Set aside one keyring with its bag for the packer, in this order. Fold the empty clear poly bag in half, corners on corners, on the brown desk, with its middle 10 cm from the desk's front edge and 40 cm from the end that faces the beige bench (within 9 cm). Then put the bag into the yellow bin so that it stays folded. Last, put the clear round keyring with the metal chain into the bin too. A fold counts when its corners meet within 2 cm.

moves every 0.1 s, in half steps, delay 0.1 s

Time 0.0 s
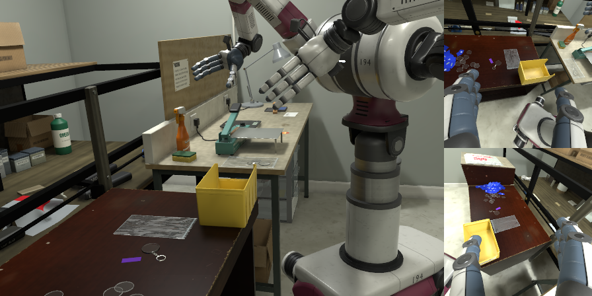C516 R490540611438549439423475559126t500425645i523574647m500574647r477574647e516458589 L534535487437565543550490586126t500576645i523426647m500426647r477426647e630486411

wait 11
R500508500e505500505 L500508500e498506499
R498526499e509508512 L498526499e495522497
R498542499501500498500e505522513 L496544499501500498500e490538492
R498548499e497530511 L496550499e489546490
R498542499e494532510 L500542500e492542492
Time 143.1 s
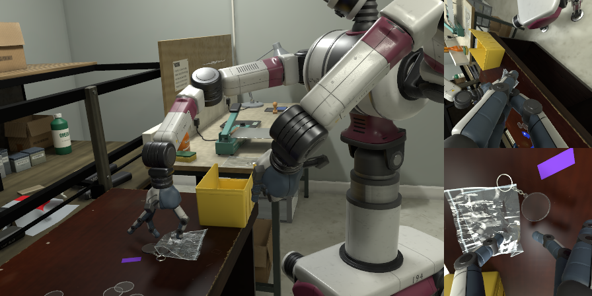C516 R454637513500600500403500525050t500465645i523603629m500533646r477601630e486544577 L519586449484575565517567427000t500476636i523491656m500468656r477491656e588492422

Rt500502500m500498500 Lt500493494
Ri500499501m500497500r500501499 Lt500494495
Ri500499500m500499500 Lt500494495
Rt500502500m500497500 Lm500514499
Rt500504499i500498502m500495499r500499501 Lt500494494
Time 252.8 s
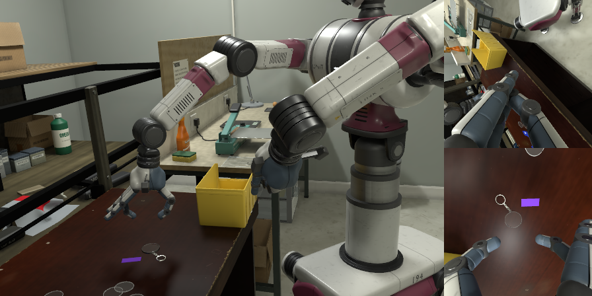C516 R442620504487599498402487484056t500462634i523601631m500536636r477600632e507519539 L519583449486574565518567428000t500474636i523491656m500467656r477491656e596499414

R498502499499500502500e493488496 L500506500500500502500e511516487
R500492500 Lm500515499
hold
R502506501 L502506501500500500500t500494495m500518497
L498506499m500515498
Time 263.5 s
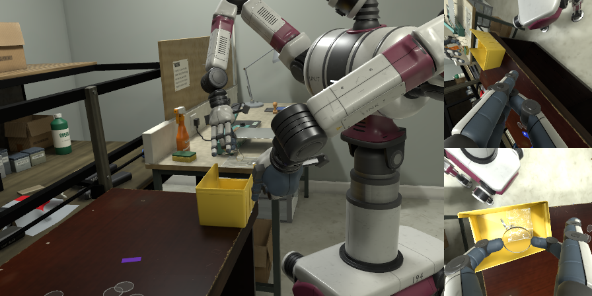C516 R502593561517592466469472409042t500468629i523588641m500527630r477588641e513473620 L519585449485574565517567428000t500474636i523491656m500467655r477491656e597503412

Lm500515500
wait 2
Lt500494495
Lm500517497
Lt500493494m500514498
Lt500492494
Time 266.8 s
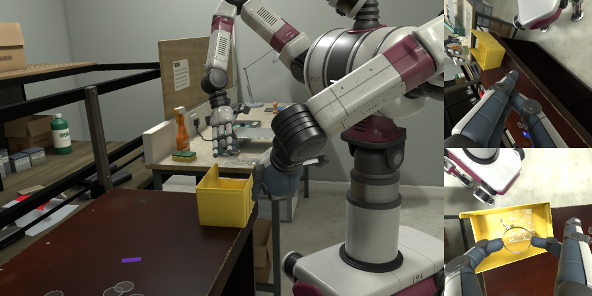C516 R502595562518592466470472409042t500468629i523588641m500527630r477588641e512475620 L519585449484574565517567428000t500475636i523491656m500467656r477491656e597503412

R505574497488502493500
R506578499490500494500
R504576499493500496500 L500500500t500494496
R504572499
R502568500 Lt500492494
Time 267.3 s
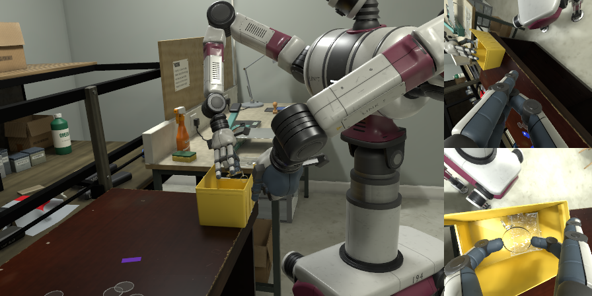C516 R504614561524588458468467411042t500468629i523588641m500527630r477588641e500494624 L519585449484574565517567428000t500475636i523491656m500467656r477491656e597503412

R500558500 Lt500491492
R500546500 Lt500494494
R500538500
R500532500 Lt500494495
R500530500
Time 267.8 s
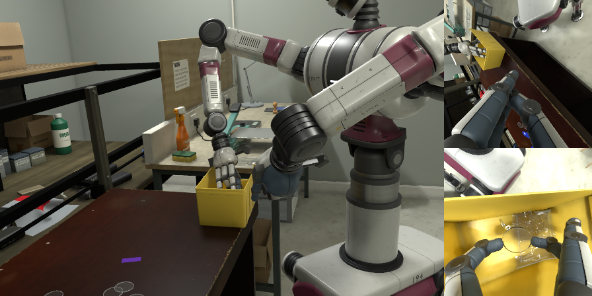C516 R504628561524587458468466412042t500468629i523588641m500527630r477588641e493507622 L519585449484574565517567428000t500475636i523491656m500467656r477491656e597503412

R500530500
R500530500 Lm500514498
R500528500
R500518500 Lm500514498
hold
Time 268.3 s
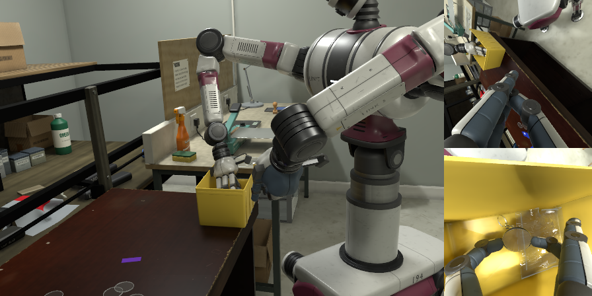C516 R504636560524588458467466412042t500468629i523588641m500527630r477588641e491514621 L519585449485574565517567428000t500474636i523491656m500467656r477491656e597503412

Lm500514499
hold
hold
Lt500494494m500514500
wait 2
Lm500516499
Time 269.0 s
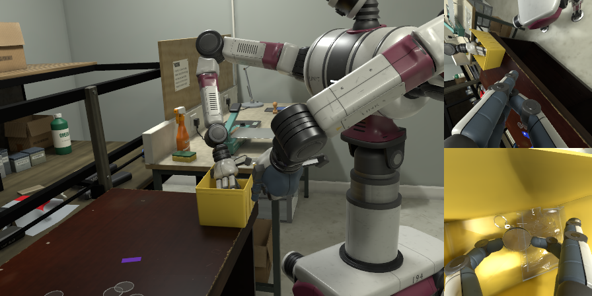C516 R504637561523588458467466412042t500468629i523588641m500527630r477588641e491515621 L519585449485574565517567428000t500475636i523491656m500466656r477491656e597503412

Lm500515499
Lt500493495m500515498
Lt500494495m500518497
Lt500494495m500514498
Lt500493493
Lt500495495m500514499
Lm500514499
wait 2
Lt500494496
hold
Lt500493495
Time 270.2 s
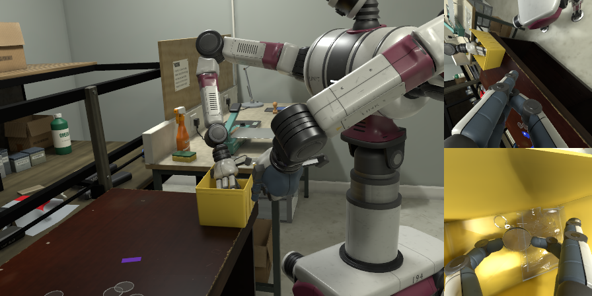C516 R504637561523588458467466412042t500468629i523588641m500527630r477588641e491515621 L519585449485574565517567428000t500475636i523491656m500468656r477491656e597503412

Lt500493494
Rt500502499i500502499m500498500r500502499
Rt500501500i500501500m500499500r500501500
Rt500498502m500501500
Rt500497504m500503500 Lt500494495
Rt500495506i500502498m500507503r500502499
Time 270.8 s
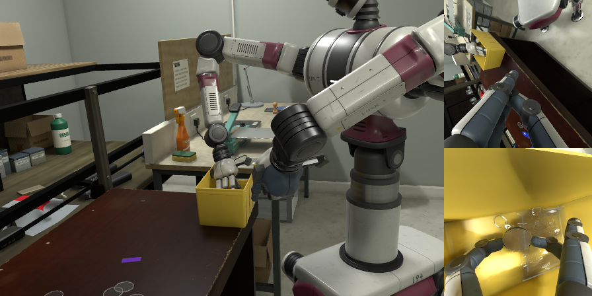C516 R504637561523588458467466412042t500468629i523588641m500528631r477588641e491515621 L519585449485574565517567428000t500475636i523491656m500467656r477491656e597503412

Rt500495505i500507495m500509506r500508494 Lm500514498
Rt500497503i500512491r500509493
Ri500511492r500510492
Rr500508493 Lm500514499
Ri500510492m500500501r500506495 Lt500494494
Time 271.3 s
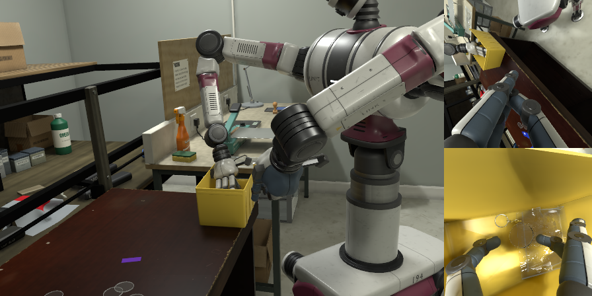C516 R504637561523588458467466412057t500462636i523592638m500537636r477595635e491515621 L519585449485574565517567428000t500474636i523491656m500467655r477491656e597503412

Ri500508493
Rt500499499 Lm500514500
R500494500t500499499
R500478500i500504496
R500464500 Lt500493494m500515498
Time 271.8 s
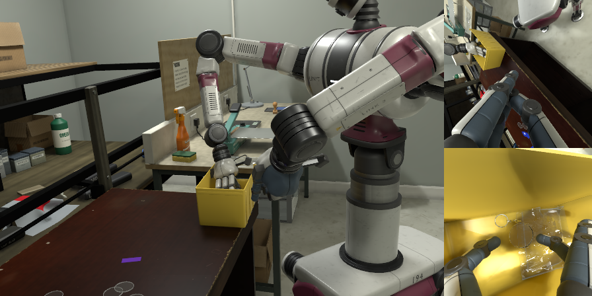C516 R504637561524588458467466412058t500462636i523600632m500537637r477603629e491515621 L519585449485574565517567428000t500475636i523491656m500466656r477491656e597503412

R500456500 Lm500518497
R500444500500500498500i500503498 Lt500494496m500514498
R500426498 Lt500494495
R500412498500500500500 Lt500493494
R499406496500502502500 Lm500514499
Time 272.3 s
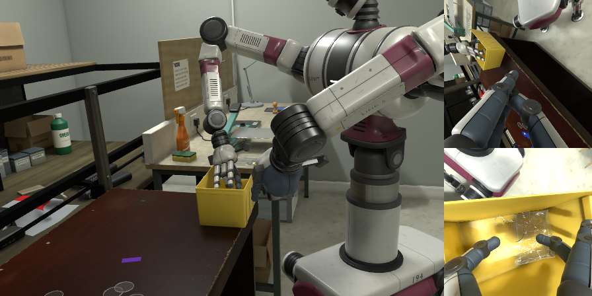C516 R504623561524587457467466412058t500461635i523601630m500537637r477602629e495502624 L519585449485574565517567428000t500475636i523491656m500467656r477491656e597503412

R496404491501504504500 Lt500494494
R490404484500508506500
R486406479500512508500
R486412479501512510500 Lt500494495
R487426481502510508500
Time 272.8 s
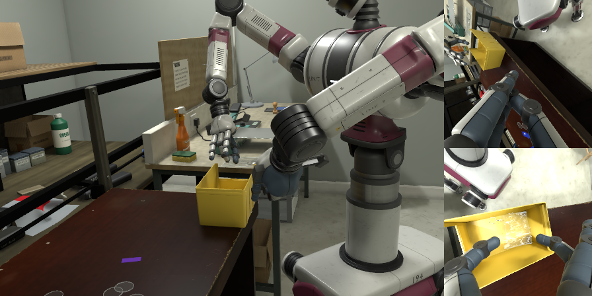C516 R502597557517588456464464414058t500461635i523602629m500537637r477602629e509481625 L519585449485574565517567428000t500475635i523491656m500467656r477491656e597503412

R490446486501508506500 Lt500493495
R494466491 Lt500493494
R497484497498502500500 Lt500495496
Lt500495496m500514498
R500502500
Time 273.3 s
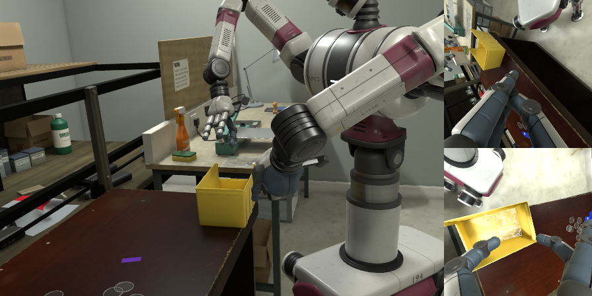C516 R499585554510589456460463416058t500461635i523602629m500537637r477603629e519471624 L519585449485574565517567428000t500474636i523491656m500467656r477491656e597503412

hold
Lm500514499
R500500500 Lt500495495
hold
Lm500514500
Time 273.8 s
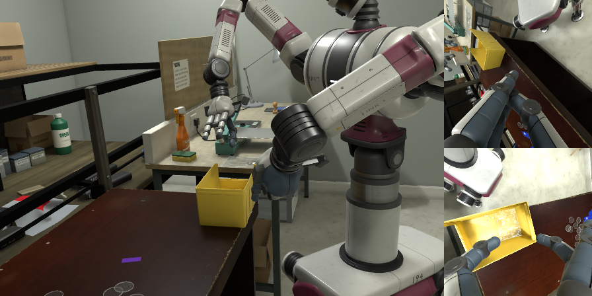C516 R499585554509589456460463416058t500461635i523602629m500537637r477602629e518471624 L519585449485574565517567428000t500475636i523491656m500467656r477491656e597503412

Lt500495495
hold
Lm500515499
Lt500494495m500517498
Lm500514498
Lt500493495
Lt500492494
hold
Lt500494495
hold
Lt500495496
hold
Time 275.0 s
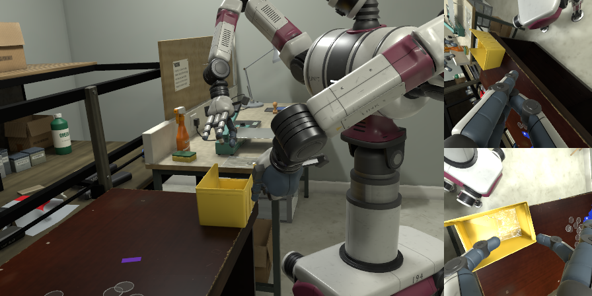C516 R499585554509589456460463416058t500461635i523602629m500537637r477602629e518471624 L519585449485574565517567428000t500475636i523491656m500467656r477491656e597503412

hold
hold
Lt500495495
Lm500514499
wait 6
Lt500494496
Rt500499502m500503504 Lm500514498
Rt500490509m500511509
Rt500483509m500518508 Lt500494495
Rt500475507m500523505 Lt500495495m500514499
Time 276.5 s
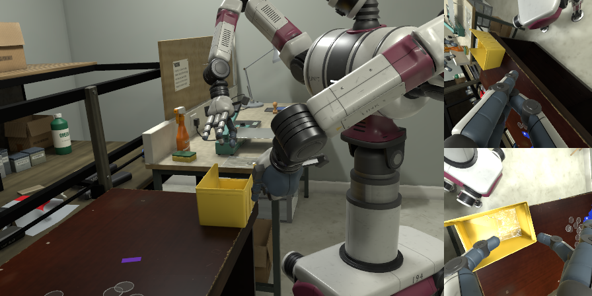C516 R499585554509589456460463416066t500459638i523602629m500542642r477602629e518471624 L519585449485574565517567428000t500475636i523491656m500468656r477491656e597503412

Rt500472502m500525501
Rt500479500m500518500 Lt500495495
Lm500514500
hold
Lm500514499
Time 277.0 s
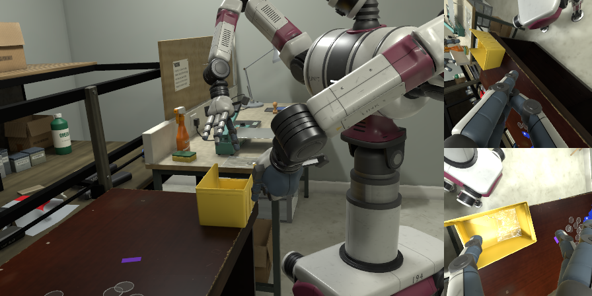C516 R499585554509589456460463416126t500426645i523602629m500574646r477602629e518471624 L519585449485574565517567428000t500475636i523491656m500467656r477491656e597503412

Lm500517497
Lt500494495
Lm500513498
Lm500513499
Lt500494495
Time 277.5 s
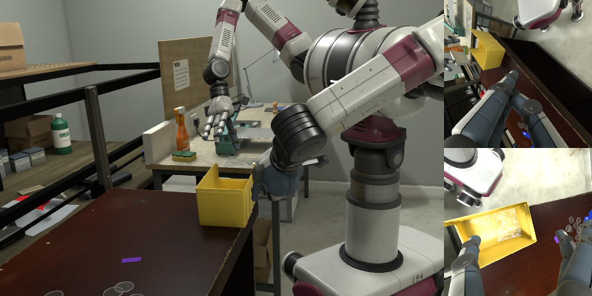C516 R499585554509589456460463416126t500424645i523602629m500574647r477603629e518471624 L519585449485574565517567428000t500476636i523491656m500469656r477491656e597503412

Lm500513500
Lt500494494
Lt500494495
Lm500517498
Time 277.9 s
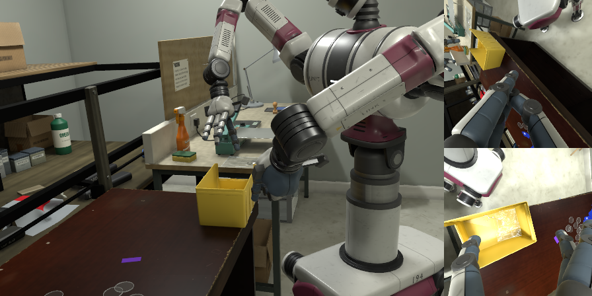C516 R499585554509589456460463416126t500424645i523602629m500574647r477603629e518471624 L519585449485574565517567428000t500476636i523491656m500467656r477491656e597503412

Lm500514499
Lt500493494m500513498
Lt500492494m500514498
Lm500517497
Lt500494495m500513498
Lt500493493m500513499
Lt500495495
Lt500495495
hold
hold
hold
Lt500494496
hold
Lt500492494
Lt500493494
Lt500491492
Lt500494495
hold
Lm500514498
hold
Lm500514498
hold
Lt500494495m500514499
hold
Lt500494494
Lm500514500
hold
hold
Lm500515499
Lm500518497
Lt500493494m500514498
Lt500494495m500514498
hold
Lt500493495
Lt500492494
Lt500494495m500513499
Lt500493494
Lt500495495m500514500
hold
Lm500515499
Lm500518497
Lt500494495m500514498
Lm500514498
Lm500513499
hold
Lt500494495
hold
hold
hold
hold
hold
hold
Lt500494496
hold
Lm500514498
hold
Lt500495495m500514499
hold
Lt500495495
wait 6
Lm500514498
Lt500494496
hold
hold
Lt500495495m500514499
hold
Lm500514500
Lt500495495
hold
Lm500515499
Lm500517497
Lt500494495m500514498
done
